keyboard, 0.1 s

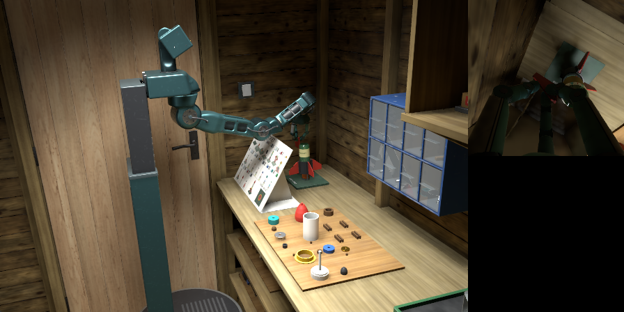R 281 615 2033, -5 97 22, 22 23 -95, 8, tips 0 -21 152, 7 4 151, -7 4 152. Base. Camera 1627, -2 32 95, 100 5 0

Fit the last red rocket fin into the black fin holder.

> d3 f10 s1 k1 q2 l1 x4
